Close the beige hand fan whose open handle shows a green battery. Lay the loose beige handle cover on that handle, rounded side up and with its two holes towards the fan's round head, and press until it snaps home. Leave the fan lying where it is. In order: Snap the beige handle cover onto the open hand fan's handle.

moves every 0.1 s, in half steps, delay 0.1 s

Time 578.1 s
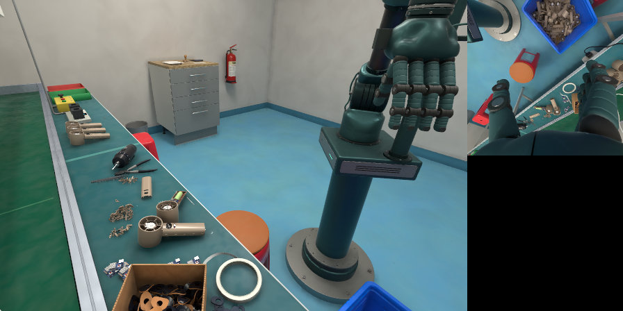C528 R576531360500600500487500401126t500424645i535574647m512574647r488574647l465574647

hold
Ri500503499l500503499
Ri500511495l500511495
Ri500517491l500517491
Ri500521487l500521487
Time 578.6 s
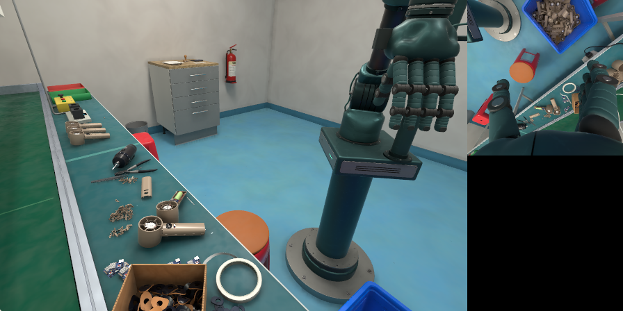C528 R576531360500600500487500401126t500424645i535580644m512574647r488574647l465580644

Ri500517489l500517489
Ri500511492l500511492
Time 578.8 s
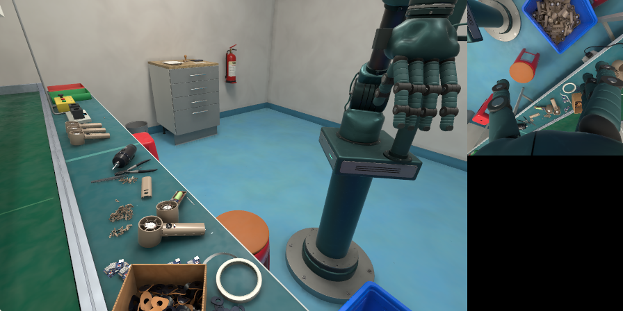C528 R576531360500600500487500401126t500424645i535592637m512574647r488574647l465592637

Ri500507494l500507494
Ri500504496l500504496
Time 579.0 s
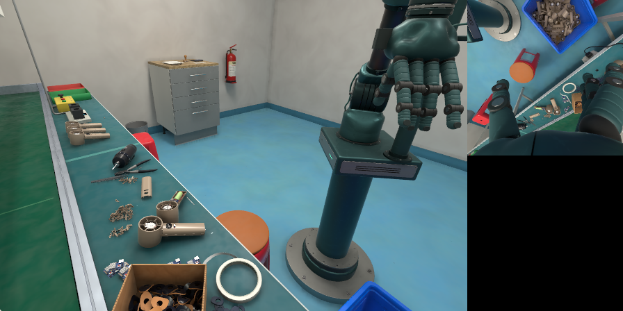C528 R576531360500600500487500401126t500424644i535599632m512574647r488574647l465599632

hold
R489502504500502500500
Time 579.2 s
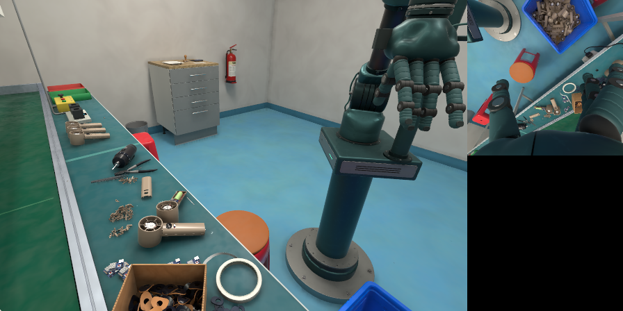C528 R576531360500600500487500401126t500424644i535601630m512574647r488574647l465601630

R470508511500504500500
R447514519500508500500
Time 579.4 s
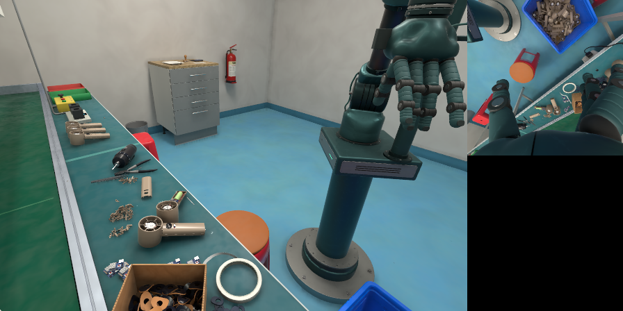C528 R574532360500600500486500401126t500424644i535602629m512574647r488574647l465602629

R429518526498510501500
R414520532498514501500
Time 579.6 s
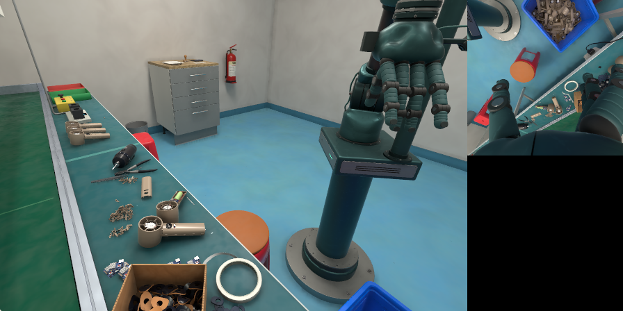C528 R568533363500600500483500401126t500424644i535602629m512574647r488574647l465602629

R404524535498518501500
R402528536498520501500
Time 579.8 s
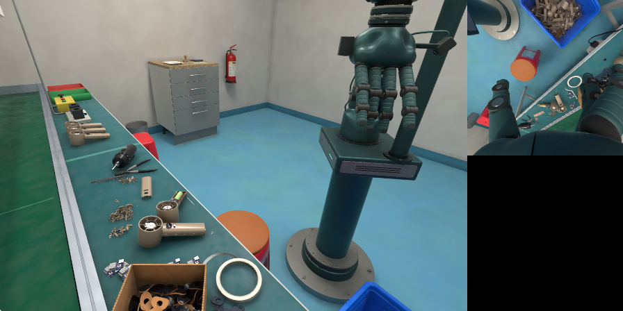C528 R559536366500600499478499402126t500424644i535602629m512574647r488574647l465602629

R400528536498522501500
R400528536498524501500
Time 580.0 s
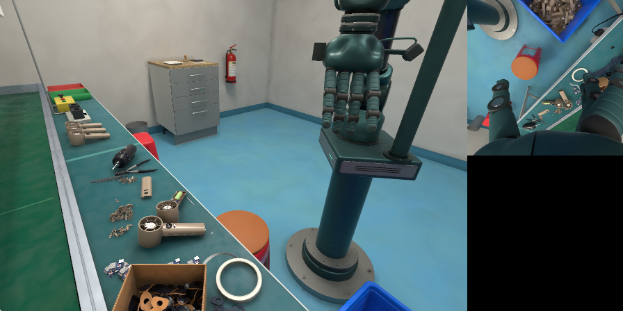C528 R548539370500600498470498404126t500424644i535602629m512574647r488574647l465602629

R400530536499526503500
R400532536499526503500
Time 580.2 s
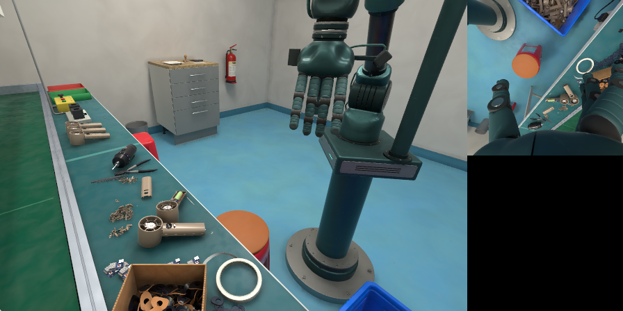C528 R538542374500600498462498408126t500424644i535602629m512574647r488574647l465602629

R402532536499528503500
R403534538498528501500
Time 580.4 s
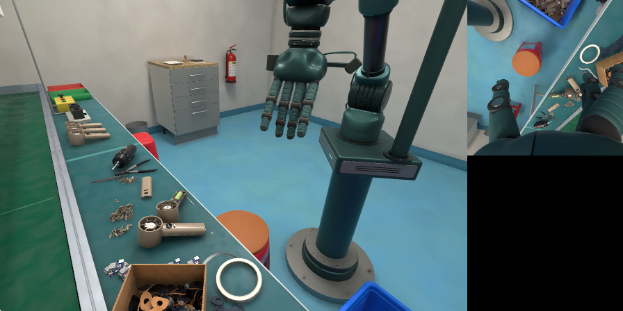C528 R527545378499600497453497412126t500424644i535602629m512574647r488574647l465602629

R405534537499528503500
R402536536499530503500
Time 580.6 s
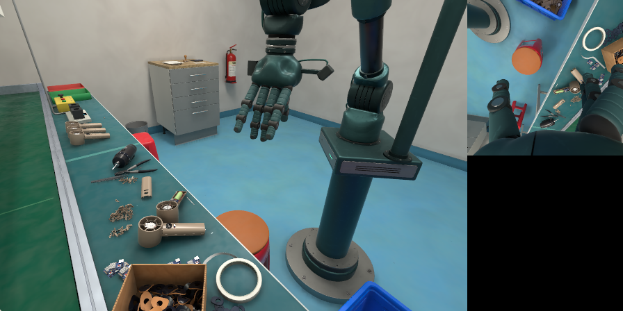C528 R517549382499600497444497417126t500424644i535602629m512574647r488574647l465602629

R404538535499530503500
R404540535499530503500
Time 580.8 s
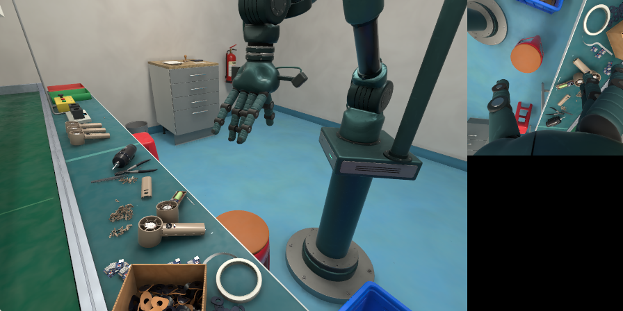C528 R507552385498600497435496424126t500424644i535602629m512574647r488574647l465602629

R406540534497528503500
R406542534497528503500
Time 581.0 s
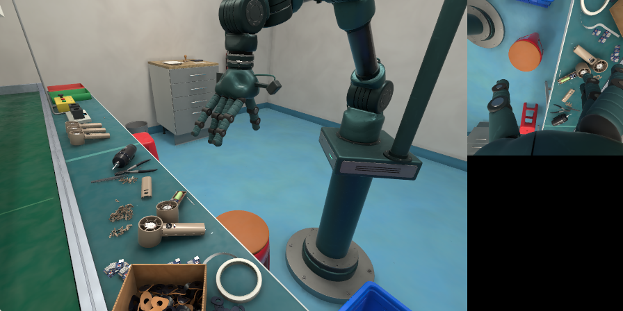C528 R497556389497600496427495431126t500424644i535602629m512574647r488574647l465602629

R406544534499528503500
R408546534499526503500
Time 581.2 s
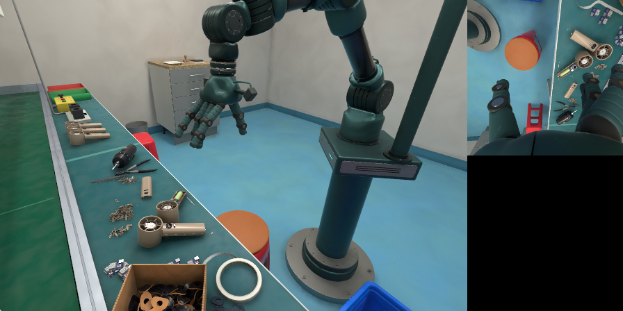C528 R487561393496600496421494439126t500424644i535602629m512574647r488574647l465602629

R408548534499526503500
R408552534499524503500
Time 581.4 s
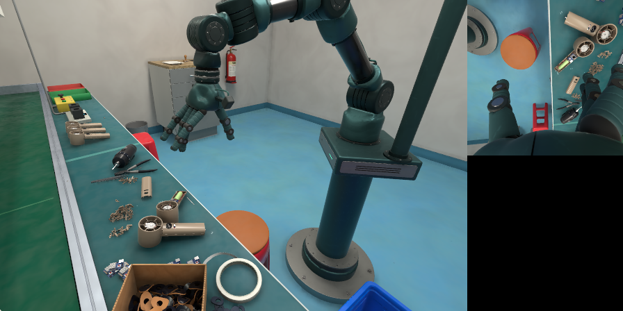C528 R477566396495600496415493447126t500424644i535602629m512574647r488574647l465602629

R412554532499522503500
R414558532499522503500
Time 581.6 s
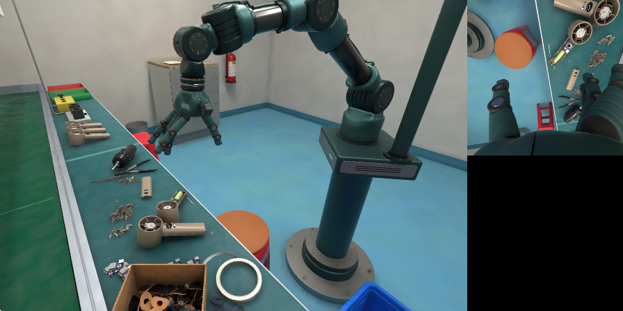C528 R468571400494600496411493455126t500424644i535602629m512574647r488574647l465602629

R415562529499520503500
R419568528499516503500
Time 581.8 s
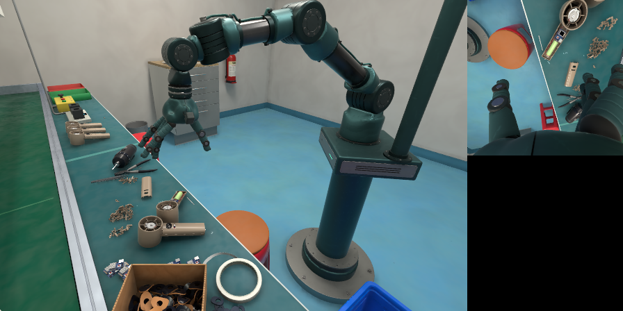C528 R459577403493600496408492462126t500424644i535602629m512574647r488574647l465602629

R424576526501514502500
R437578521501510502500
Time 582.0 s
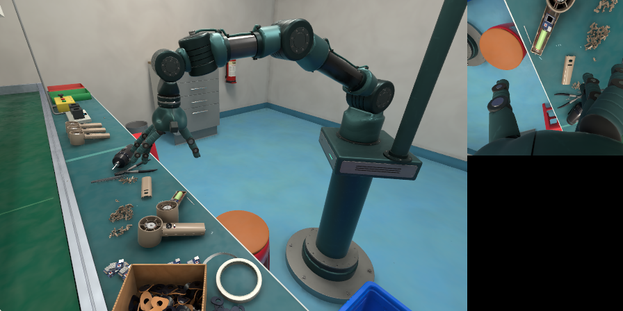C528 R450585406493600496406492467126t500424644i535602629m512574647r488574647l465602629

R454574513
R469558509
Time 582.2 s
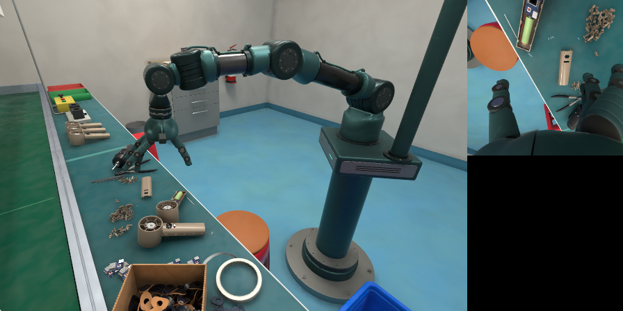C528 R444593408492600497405492470126t500424644i535602629m512574647r488574647l465602629

R484544504
R494526500
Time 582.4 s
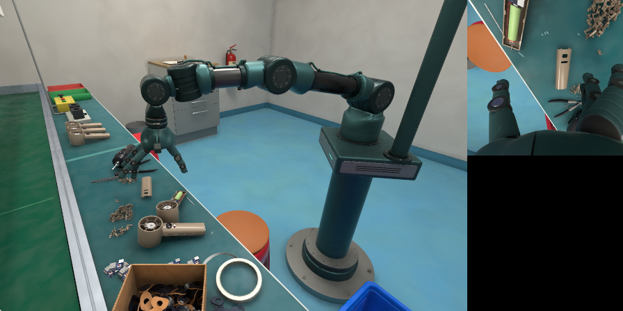C528 R442599409492600497405491470126t500424644i535602629m512574647r488574647l465602629

R497512499
hold
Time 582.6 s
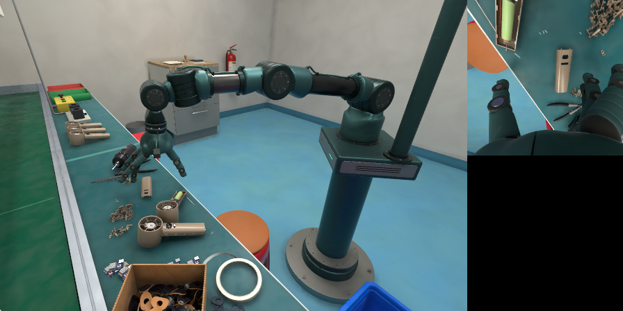C528 R441601409492600497405491470126t500424644i535602629m512574647r488574647l465602629

hold
R500502500
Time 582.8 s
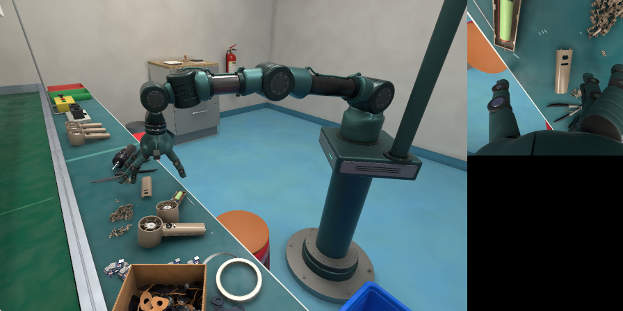C528 R441601409492600497405491470126t500424644i535602629m512574647r488574647l465602629

R501514502500498500500t500504500m500496500r500496500
R502526506501496497500t500507500m500493500r500493500
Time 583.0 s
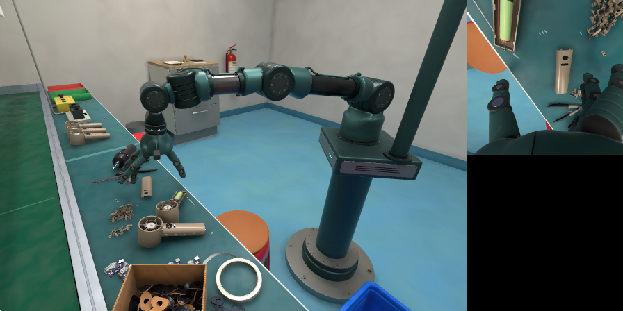C528 R441602409492600497405491470126t500425645i535602629m512573647r488573647l465602629

R502530506t500510500m500490500r500490500
R501528504501498497500t500510499m500490499r500490499
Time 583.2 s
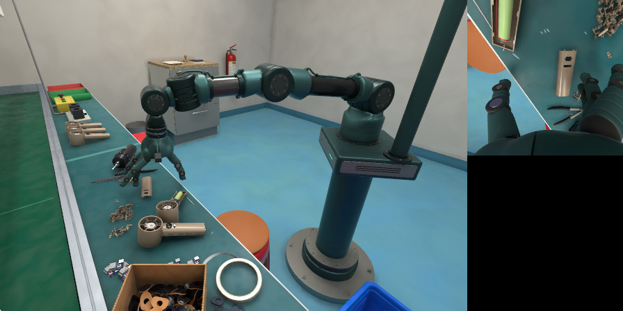C528 R441605410493600497405492468118t500430645i535602629m512566647r488566647l465602629

R503516501t500509499m500490499r500490499
R505508502501502497500t500508500m500490500r500490500
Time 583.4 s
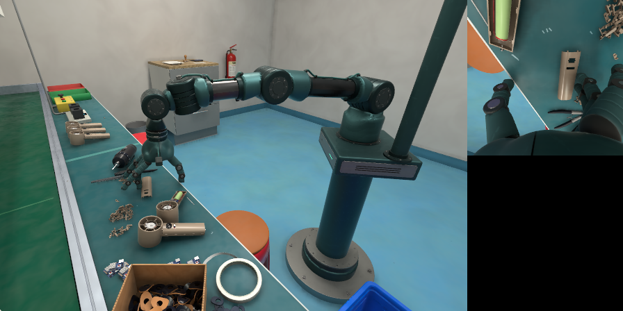C528 R441607410494600498406493468107t500436645i535602629m512561646r488561646l465602629

R509500501t500507499m500501500r500501500
R509500501502504495500t500507500
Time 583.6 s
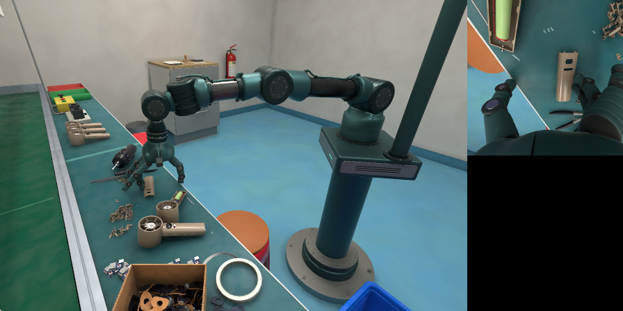C528 R442607410494600498405494469100t500439645i535602629m512557646r488557646l465602629

R509498501t500507499r500504500
R509500501501504496500t500508500
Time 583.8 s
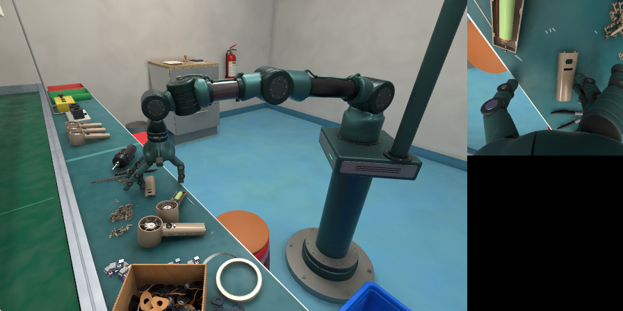C528 R443608410496600499405496470101t500443645i535602629m512561646r488562646l465602629

R509496501501504497500t500508499
R507500502501502496500t500507500
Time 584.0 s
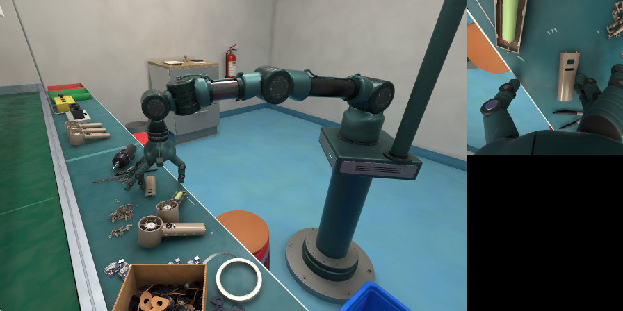C528 R444607411497600499404497472097t500447644i535602629m512561646r488562646l465602629

R506498500501502496500t500506500
R507500502501504497500
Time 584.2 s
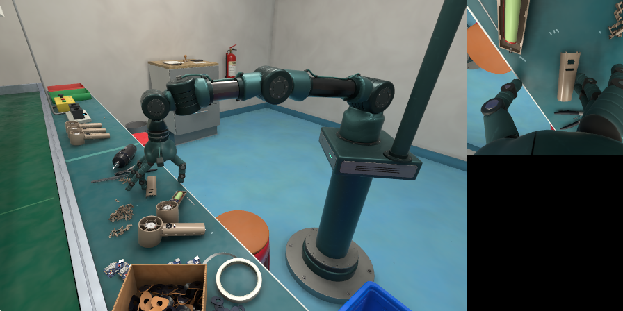C528 R445607411499600499404499472094t500450644i535602629m512561646r488562646l465602629

R506498500501504497500
R507498502t500503500
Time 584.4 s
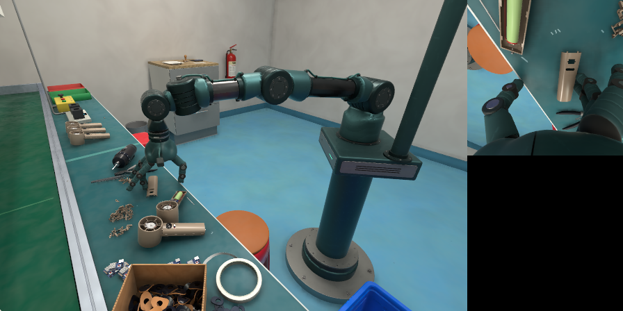C528 R445606410499600500404499474092t500452644i535602629m512561646r488562646l465602629

R505502502
R507498502500502500500t500503500
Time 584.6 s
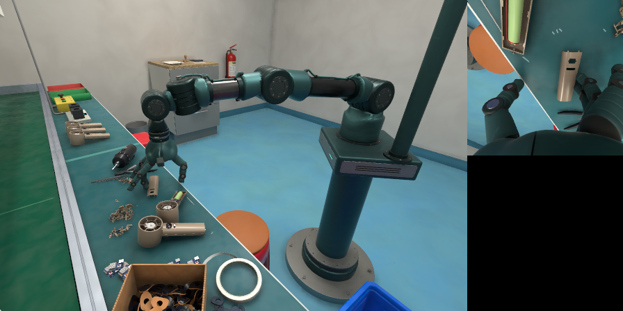C528 R446606411500600500403500474091t500453644i535602629m512562646r488562646l465602629

R505502502500504500500
R505500502500504500500
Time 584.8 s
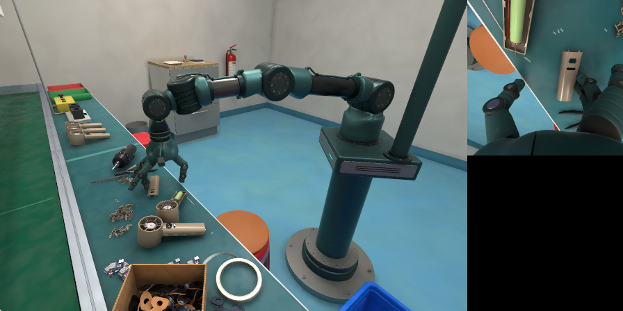C528 R447607411500600500403500475090t500454644i535602629m512562646r488562646l465602629

R504500501
R504500501500502500500
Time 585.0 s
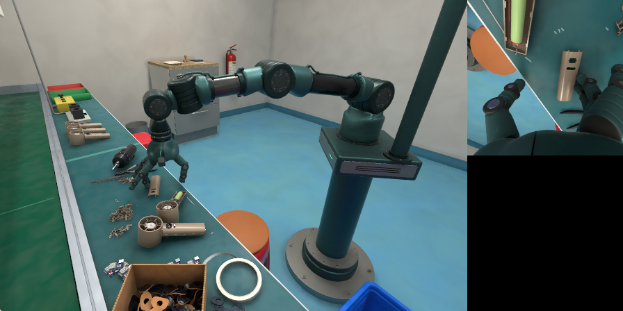C528 R447607411500600500403500476090t500454644i535602629m512562646r488562646l465602629

R504500501t500501500
R503500501500502500500
